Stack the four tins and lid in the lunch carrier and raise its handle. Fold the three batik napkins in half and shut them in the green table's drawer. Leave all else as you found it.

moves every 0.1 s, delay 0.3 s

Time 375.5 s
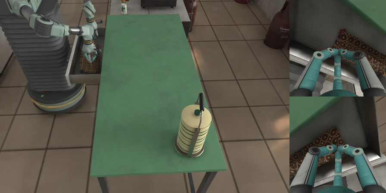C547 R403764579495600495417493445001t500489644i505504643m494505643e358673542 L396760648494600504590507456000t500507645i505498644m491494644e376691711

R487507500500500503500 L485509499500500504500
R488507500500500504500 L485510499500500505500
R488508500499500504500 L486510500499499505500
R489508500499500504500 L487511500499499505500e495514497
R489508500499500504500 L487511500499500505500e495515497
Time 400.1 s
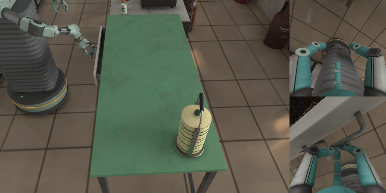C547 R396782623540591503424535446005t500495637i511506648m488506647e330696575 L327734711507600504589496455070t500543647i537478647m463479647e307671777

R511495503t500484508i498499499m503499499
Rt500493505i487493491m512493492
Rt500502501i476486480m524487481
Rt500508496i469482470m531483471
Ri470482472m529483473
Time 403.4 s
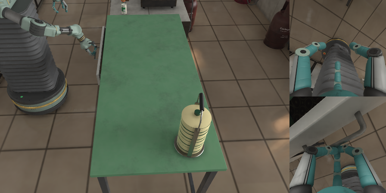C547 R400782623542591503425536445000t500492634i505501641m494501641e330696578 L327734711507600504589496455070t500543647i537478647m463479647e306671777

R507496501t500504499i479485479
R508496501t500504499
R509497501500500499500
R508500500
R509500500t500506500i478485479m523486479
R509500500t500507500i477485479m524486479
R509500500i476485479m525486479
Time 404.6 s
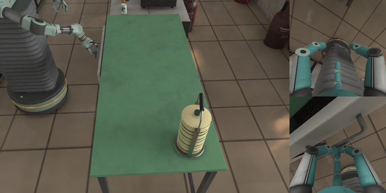C547 R402780624543590503425537445000t500492636i504502643m494501643e331696578 L327734712507600504589496455070t500543647i537478647m463479647e307671777

hold
R500502500t500510496m529485475
R502502500i471484474
R503502500
R504503500m530485474
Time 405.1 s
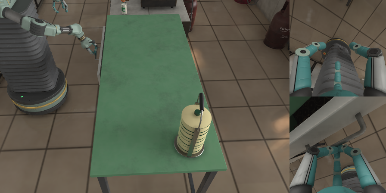C547 R402780624543590503425537445000t500494637i504501644m494501644e331696578 L327734712507600504589496455070t500543647i537478647m463479647e306671777

R505503499i470484473
R506504499
R507504499t500508497
R508505499
R509505499
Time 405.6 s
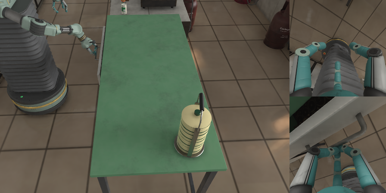C547 R402780624543590503425537445000t500496637i504503645m494502645e331696579 L327734712507600504589496455070t500543647i537478647m463479647e306671777

R509506499
R508506499
R508506499
R507506499
R508506499
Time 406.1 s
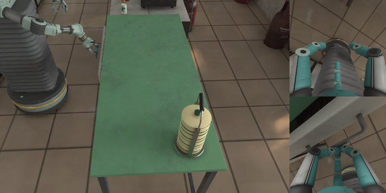C547 R405780624543590503425537445000t500497637i504503645m494503645e331697581 L327734712507600504589496455070t500543647i537478647m463479647e307671777

R507506499
R508506499
R507506499
R507506499
R507506498
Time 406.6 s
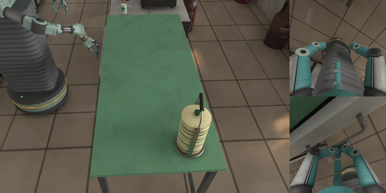C547 R406780624543590503425537445000t500497637i504503645m494503645e332697583 L327734712507600504589496455070t500543647i537478647m463479647e307671777

R507506498
R507506498
R507506498
R507506499
R507506499
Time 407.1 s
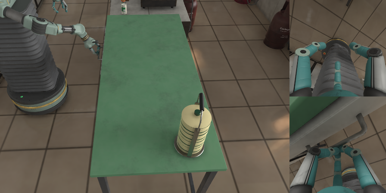C547 R408780624543590503425538445000t500497637i504503645m494503645e332697584 L327734712507600504589496455070t500543647i537478647m463479647e307671777

R507506499
R507506498
R507506498
R507506498
R507506498
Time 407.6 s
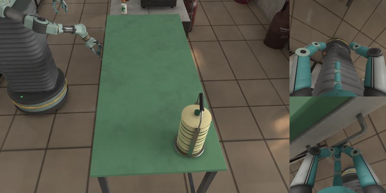C547 R410780625543590503425537445000t500497637i504503645m494503645e333698586 L327734712507600504589496455070t500543647i537478647m463479647e307671777

R507506498
R508506498
R500500499500500500500
hold
hold
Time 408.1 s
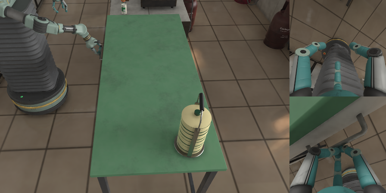C547 R411780625543590503425537445000t500498636i504504645m494504645e333698588 L327734712507600504589496455070t500543647i537478647m463479647e307671777

Ri470481472
hold
hold
R497500499i471482473m529483474
R492499499500500501500t500494503i486491487m514492488
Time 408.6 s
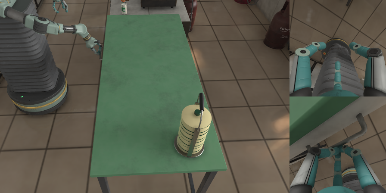C547 R411780625543590503425537445000t500497637i504503646m494503645e333697587 L327734712507600504589496455070t500543647i537478647m463479647e307671777

R484498499500500502500t500476508i516509500m485509500
R476496499500500503500t500463509i530518502m471518502
R468491497499500504500t500465508i535521503m466522503
R464488496499500504500t500465504i527516502
R461485494499500505500t500471499i514508499
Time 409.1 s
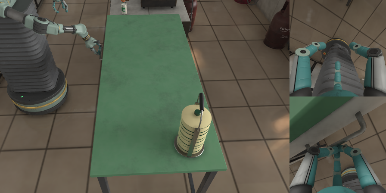C547 R407780624541591503424536445020t500481643i515508645m484508645e332696583 L328734712507600504589496455070t500543647i537478647m463479647e306671777

R459483491500500505500t500491499
R461479489500500505500t500503500
R462477487500500505500
R464475487500500505500
R464475487500500505500t500502500
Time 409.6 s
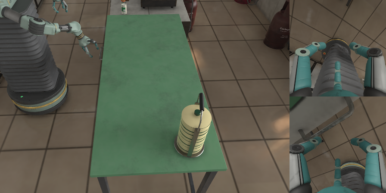C547 R394775622536593502423532445083t500445646i541524647m459524647e330690571 L327734712507600504589496455070t500543647i537478647m463479647e306671777

R465474487500500505500
R465475486500500505500
R466474486499500505500
R465475486499500505500
R465474487500500505500
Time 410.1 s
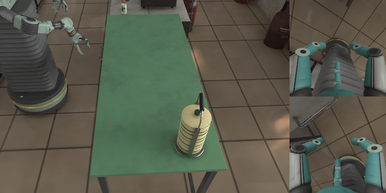C547 R380766617531595502421527445080t500452647i541524646m459524647e326682559 L327734712507600504589496455070t500543647i537478647m463479647e306671777

R465475487500500505500
R465474487500500505500
R465474487499500504500
R465474487499500504500
R465475487500500505500
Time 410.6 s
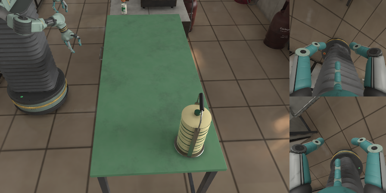C547 R365755611524597502419521445080t500452647i541524646m459524647e321675550 L327734711507600504589496455070t500543647i537478647m463479647e306671777

R465475486500500505500e485483483
R466475487500500505500e485483483
R469478488500500504500e486485486
R473481490500500504500
R480485492
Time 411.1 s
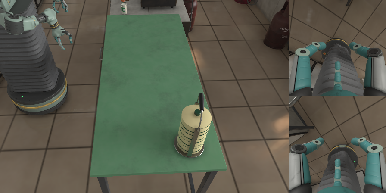C547 R352746606519598501418516445080t500452647i541524646m459524647e314668542 L327734711507600504589496455070t500543647i537478647m463479647e306671777

R485488494
R491492497499500501500
hold
hold
hold
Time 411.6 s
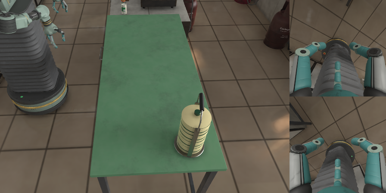C547 R343740602515599501418513445080t500452647i541524646m459524647e310665537 L327734711507600504589496455070t500543647i537478647m463479647e306670777

hold
hold
hold
hold
hold
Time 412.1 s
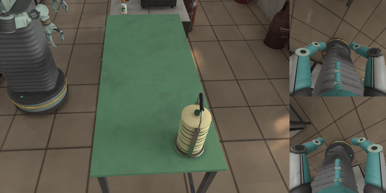C547 R342740602514599501418512445080t500452647i541524646m459524647e310665537 L327734711507600504589496455070t500543647i537478647m463479647e306670777

hold
hold
hold
hold
hold
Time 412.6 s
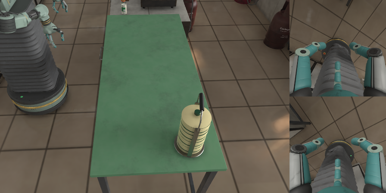C547 R342740602514599501418512445080t500452647i541524646m459524647e310665537 L327734711507600504589496455070t500543647i537478647m463479647e306670777

done
